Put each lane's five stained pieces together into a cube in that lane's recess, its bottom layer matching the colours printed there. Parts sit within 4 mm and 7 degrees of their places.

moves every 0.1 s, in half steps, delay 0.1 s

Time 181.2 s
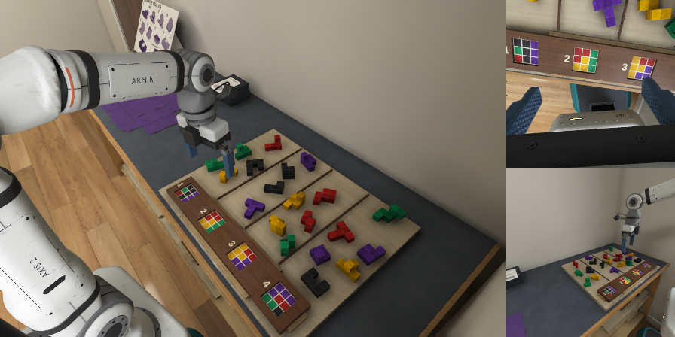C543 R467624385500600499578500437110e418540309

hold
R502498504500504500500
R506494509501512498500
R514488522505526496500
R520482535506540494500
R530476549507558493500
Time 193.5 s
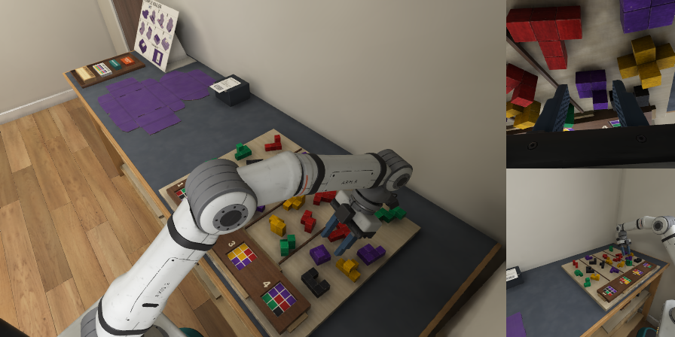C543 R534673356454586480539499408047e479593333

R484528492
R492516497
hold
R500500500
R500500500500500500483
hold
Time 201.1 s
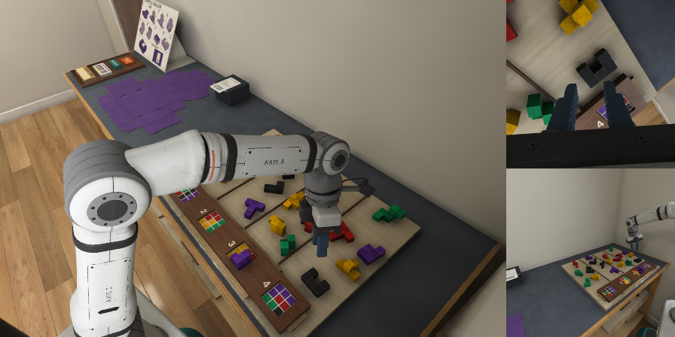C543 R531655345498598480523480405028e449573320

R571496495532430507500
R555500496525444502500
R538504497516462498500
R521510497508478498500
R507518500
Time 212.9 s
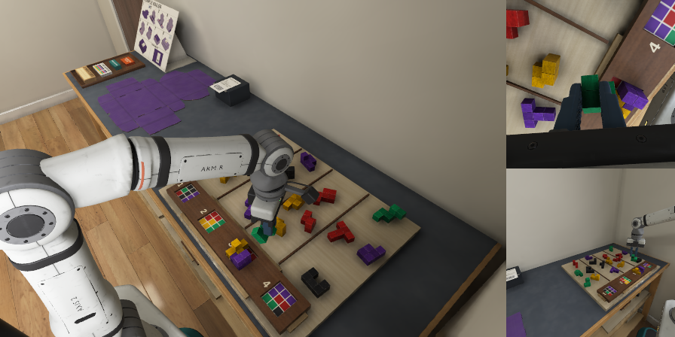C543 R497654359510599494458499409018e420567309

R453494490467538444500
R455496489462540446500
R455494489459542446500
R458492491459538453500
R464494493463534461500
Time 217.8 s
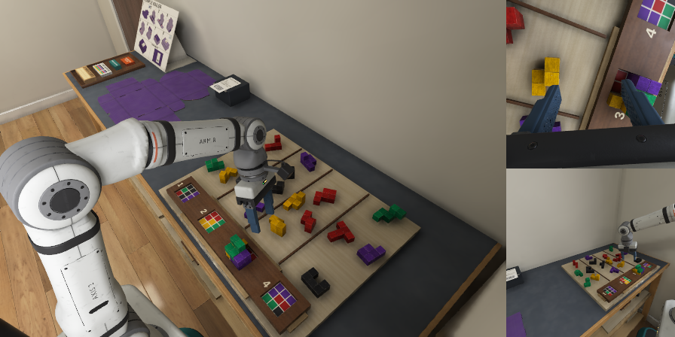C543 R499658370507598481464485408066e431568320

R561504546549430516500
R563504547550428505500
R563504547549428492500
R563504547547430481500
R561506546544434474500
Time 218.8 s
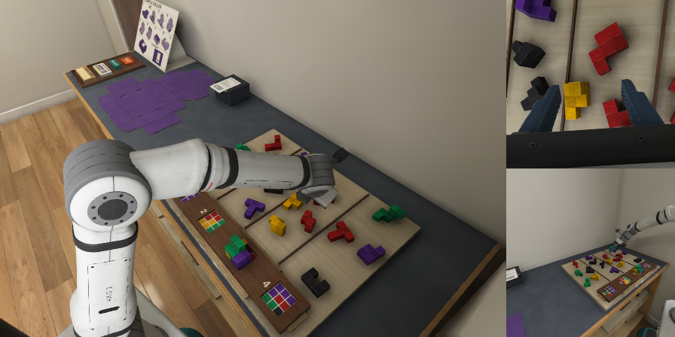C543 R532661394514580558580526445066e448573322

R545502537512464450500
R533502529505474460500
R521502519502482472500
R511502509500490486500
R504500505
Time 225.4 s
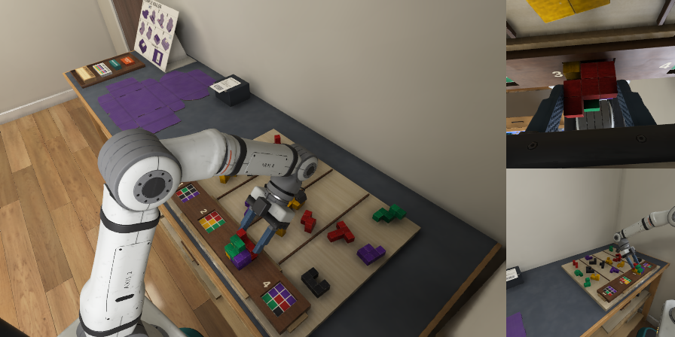C543 R485666357445571457561499421056e453577334

hold
R500502500
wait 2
R500502500500500500510
R500502500500500500506
hold
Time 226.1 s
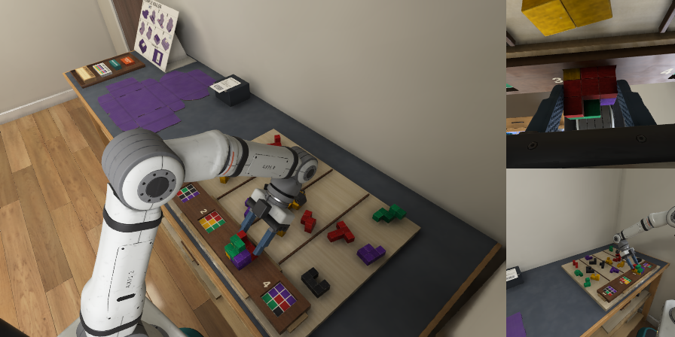C543 R485668358445571456561499421063e454578334

hold
R505492503
R513482509
R520474521506500499500
R524470533514498497500
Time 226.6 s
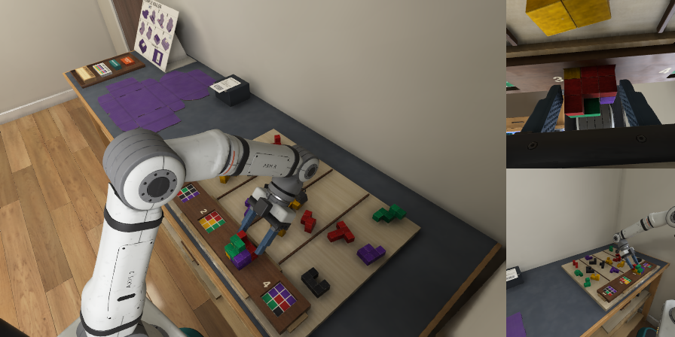C543 R487666359445571457561499421062e454578335

R519476547528492497504
R508488560547486495500
R501496578565482493500
R499498595580478488500
R500498611586474483500
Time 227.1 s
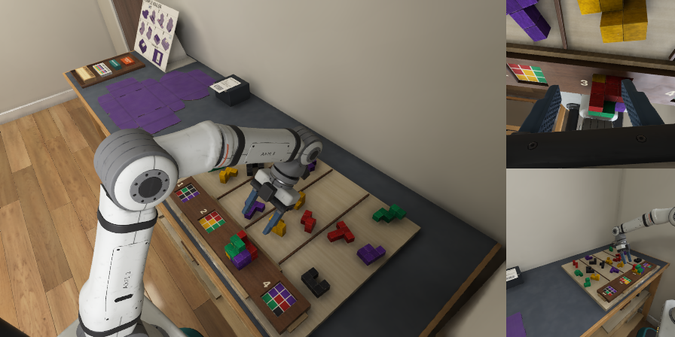C543 R490662375452586482570526433066e449575331

R499498620588472477500
R498498629585472470500
R500500637581472465500
R498498643576474459500
R500498644568478452500
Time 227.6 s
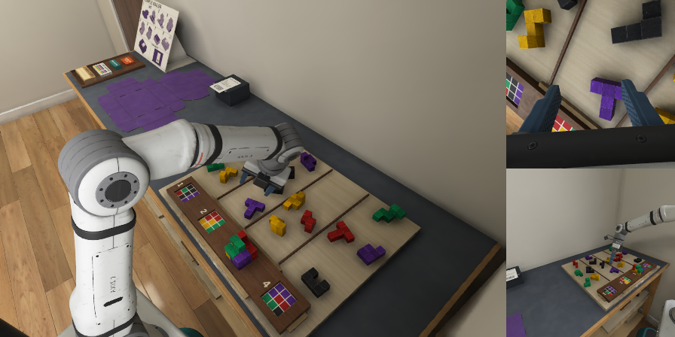C543 R490662408471587539590539482066e442572329

R499498634555482450500
R500500615540486455500
R500500587529492464500
R498500557517496475500
R499500531509498487500
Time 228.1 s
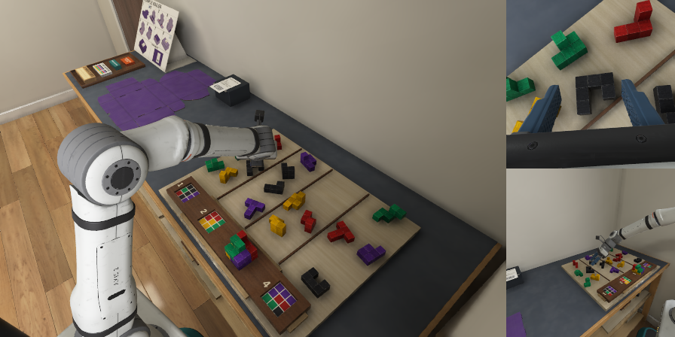C543 R490662437494573568600505505066e440573334

R500500514504500493500
hold
hold
hold
R501524498
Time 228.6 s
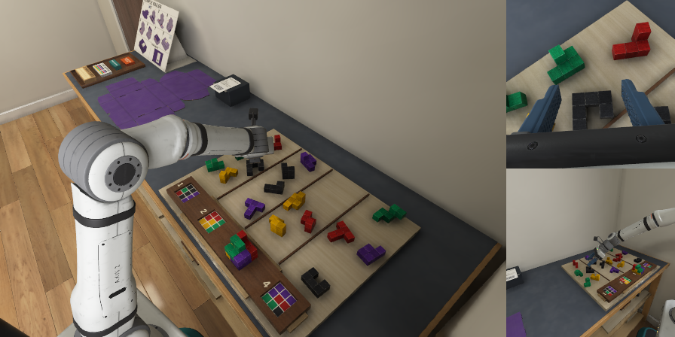C543 R490662440497571570600500505066e440573335

R499548497501500503500
R500558500
R498552499
R498540499
R500530500
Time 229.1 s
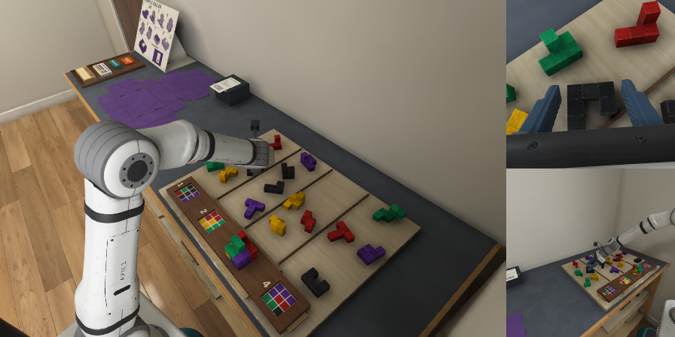C543 R489673440496571570600501505066e444576340

R500516500
hold
hold
R500498500500500500483
hold
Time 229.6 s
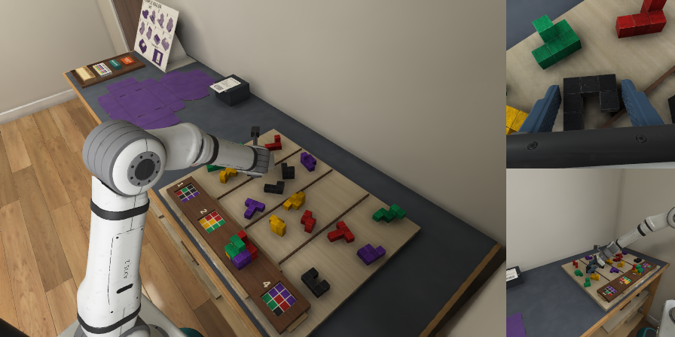C543 R489676440496571570600501505066e445577341

hold
hold
hold
hold
R500484500500500500490
R500466500
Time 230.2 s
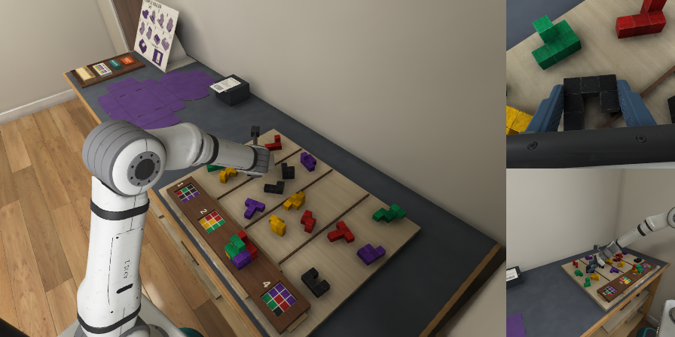C543 R489675440496571570600501505056e445576340

R499442497
R501430498498498499500
R508440496494498498500
R516462491488496499500
R528484483477490499500
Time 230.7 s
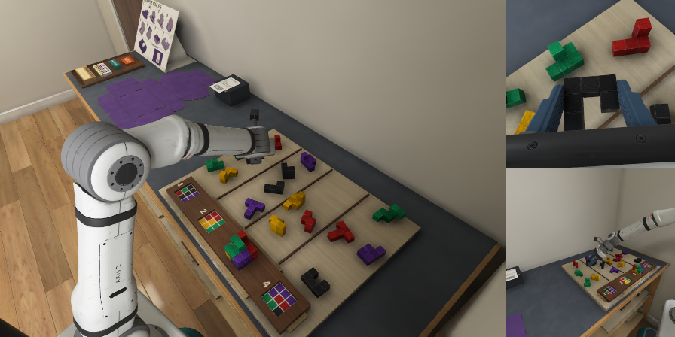C543 R491661439495574567600501507056e441574335

R543494471463486497500
R564502459448480492500
R581504448434474487500
R596504439424470480500
R605504433420470475500
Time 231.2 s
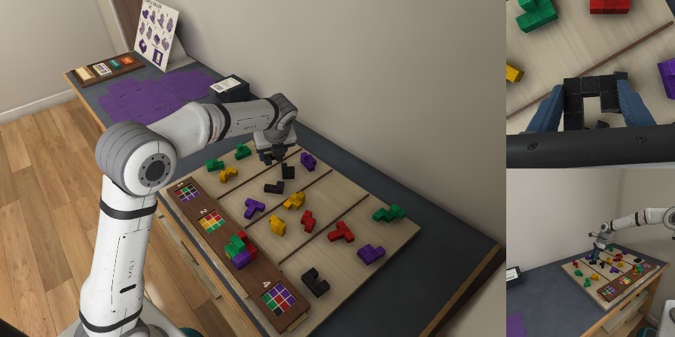C543 R508661428493597523596500526056e452581346

R606502431419468470500
R603502432420468465500
R599504434422468462500
R593502440429470462500
R579502450442474464500
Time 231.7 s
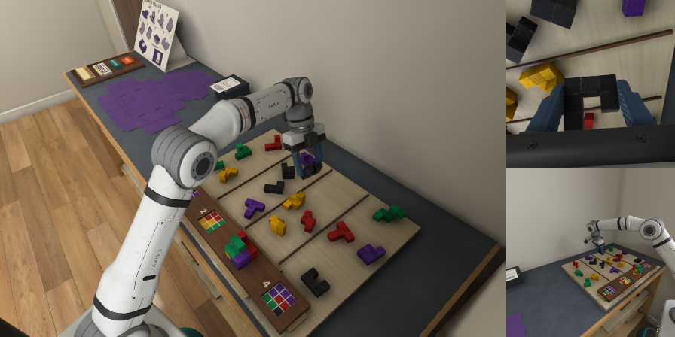C543 R535661410525587458586500552056e462597362

R561504463457478471500
R536520478473484482500
R518538488485492490500
R506544494
R501536498
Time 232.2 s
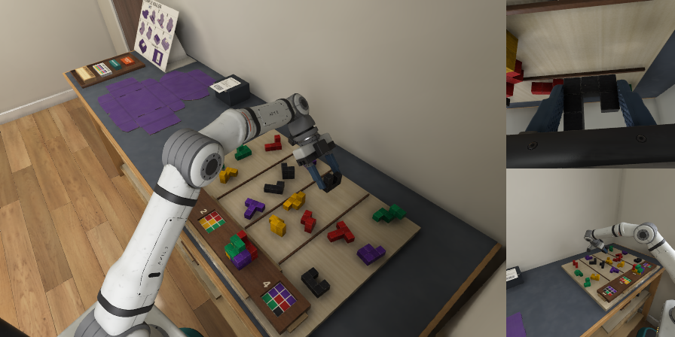C543 R545667404543571444579500561056e464601366

R500522500
hold
hold
hold
R498512499
R497524501
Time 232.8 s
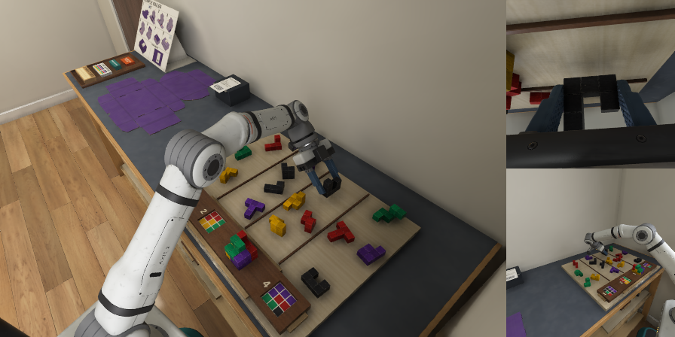C543 R544671404543571444579500561056e464601366

R497528501
R500520500500498500510
R501510498
R500502500500500500500
hold
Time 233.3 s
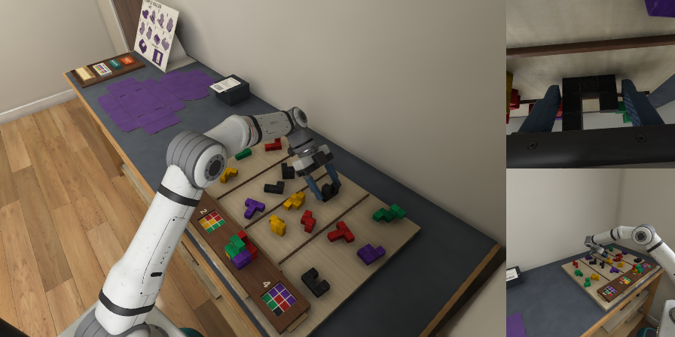C543 R544676404543571444579500562066e465603367

hold
hold
R493488507
R486474517
R482454524
R483444522
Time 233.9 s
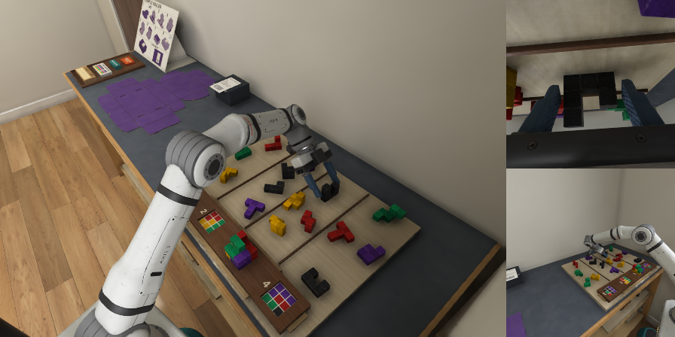C543 R542672407543571444579500561066e463602368

R488444514505500503500
R496456502511500509500
R503474495522500517500
R504488493536500529500
R505494489553500543500
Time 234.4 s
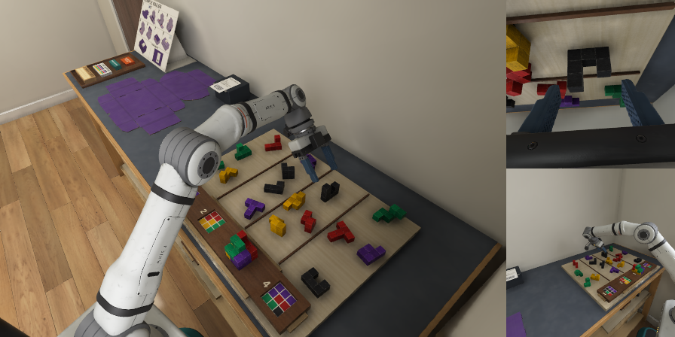C543 R541661409536580453579500561066e463597362

R508494488565500551500
R508492488571500555500
R508492491575500557500
R508492488576500558500
R508492488573500556500
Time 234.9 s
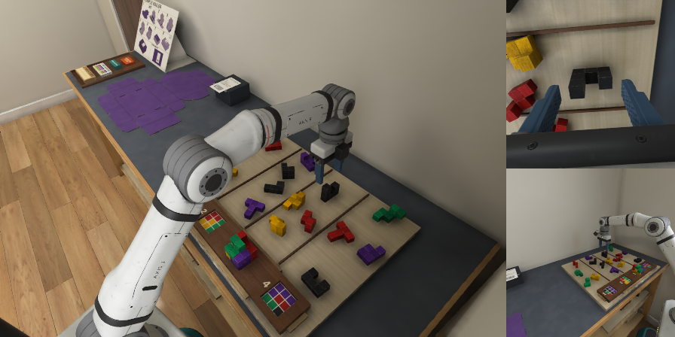C543 R543660406492599510579501561066e473593344

R508492491565500551500
R507494493555500544500
R503500495539500531500
R502506497525500519500
R500514500512500511500
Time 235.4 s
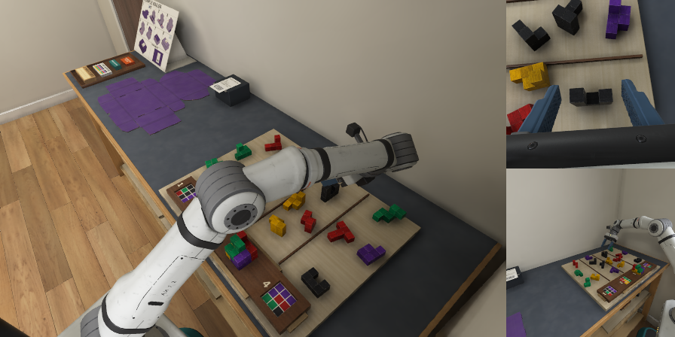C543 R544659404458574553579501561066e485599335

R501520498
R498516499
hold
hold
hold
